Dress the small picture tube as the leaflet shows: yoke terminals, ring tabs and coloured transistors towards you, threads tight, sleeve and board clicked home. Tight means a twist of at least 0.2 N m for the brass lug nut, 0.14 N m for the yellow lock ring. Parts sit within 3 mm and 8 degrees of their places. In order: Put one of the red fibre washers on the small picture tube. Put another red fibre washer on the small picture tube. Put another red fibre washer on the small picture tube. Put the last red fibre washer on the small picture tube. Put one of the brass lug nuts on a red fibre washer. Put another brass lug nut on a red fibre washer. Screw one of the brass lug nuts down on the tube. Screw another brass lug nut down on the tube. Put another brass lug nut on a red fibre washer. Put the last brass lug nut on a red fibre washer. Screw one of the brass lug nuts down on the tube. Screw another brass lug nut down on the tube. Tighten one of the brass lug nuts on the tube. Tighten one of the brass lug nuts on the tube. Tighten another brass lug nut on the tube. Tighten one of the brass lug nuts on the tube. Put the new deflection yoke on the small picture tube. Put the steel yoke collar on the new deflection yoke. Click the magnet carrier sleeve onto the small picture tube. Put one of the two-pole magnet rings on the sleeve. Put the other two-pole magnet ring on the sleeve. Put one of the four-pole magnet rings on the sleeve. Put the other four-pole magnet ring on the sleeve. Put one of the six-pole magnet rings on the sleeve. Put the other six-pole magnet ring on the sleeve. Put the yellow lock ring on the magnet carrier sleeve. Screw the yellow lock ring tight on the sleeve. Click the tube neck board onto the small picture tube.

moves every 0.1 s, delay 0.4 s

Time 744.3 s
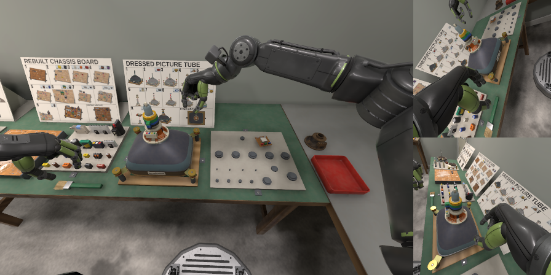C547 R490581353471592474424494565018t515523624i515569625m507543574r490540566l479539559e583540306 L406594304499600500427499432041t515481624i524425625m507425625r490460566l478460559e369557218 E502547

R541518504507483497500
R541518504508484497500
R542517505508484496500
R542517505508483496500e506507497
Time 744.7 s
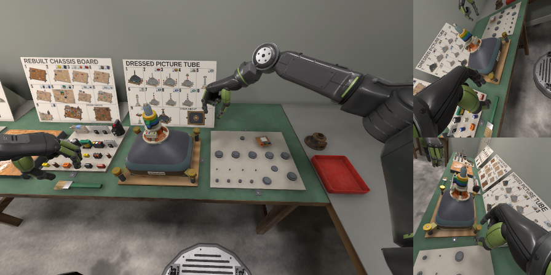C547 R508588356481596479410491543020t515523625i515571625m507543574r490540566l479539560e591548304 L406593304499600500427499432041t515481624i524425625m507425625r490460566l478460559e369557218 E502547

R541517504507483497500e506506497
R539517504507484497500e505507496
R535516503508484497500e503506499
R531514503507484497500
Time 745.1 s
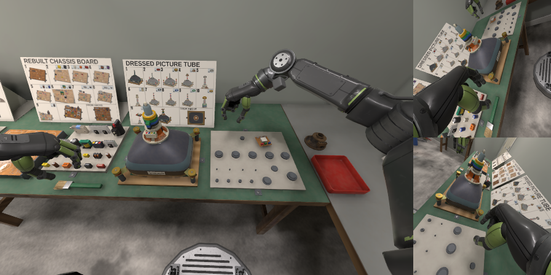C547 R526597358490599486402493518020t515522625i515571625m507543574r490540566l479539560e596555302 L406593304499600500427499432041t515481624i524425625m507425625r490460566l478460559e369557218 E502547

R531516503506487497500
R532518503504491498500
R534521504502496499500
R533524504
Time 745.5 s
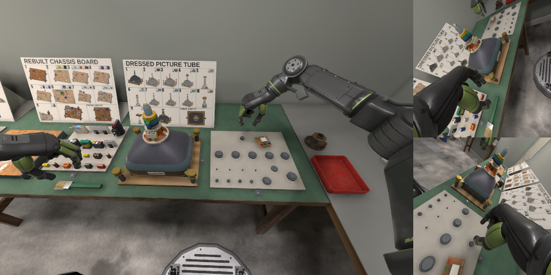C547 R542604360496600495400496493020t515522625i515571625m507543574r490540566l479539560e598558300 L406594304499600500427499432041t515481624i524425625m507425625r490460566l478460559e369557218 E502547

R526522503
R517518501
R509513500
R504509500
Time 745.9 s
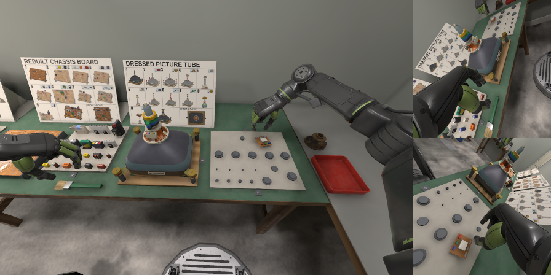C547 R558615363499600500402499482020t515522625i515571625m507543574r490540566l479539560e600563299 L406594304499600500427499432041t515481624i524425625m507425625r490460566l478460559e369557218 E502547

R502505500
R501503500
hold
hold
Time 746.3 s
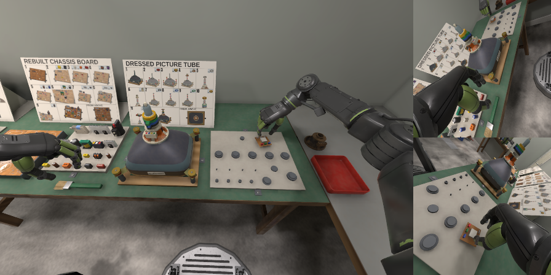C547 R563621363499600500402499482020t515522625i515571625m507543574r490540566l479539560e599566299 L406594304499600500427499432041t515481624i524425625m507425625r490460566l478460559e369557218 E502547

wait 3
R501499499
hold
hold
R501505499500499499500
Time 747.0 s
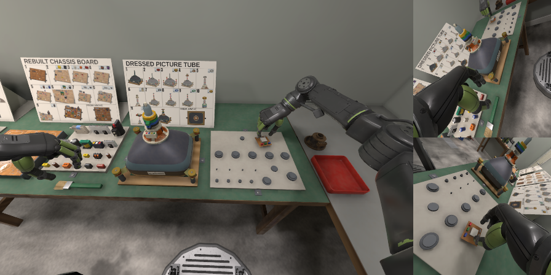C547 R563622363499600500402499482020t515522625i515571625m507543574r490540566l479539560e599566299 L406594304499600500427499432041t515481624i524425625m507425625r490460566l478460559e369557218 E502547

R502510498e499499501
R501512498500499499500e498501502
R501510499
R500508499
R501504500
hold
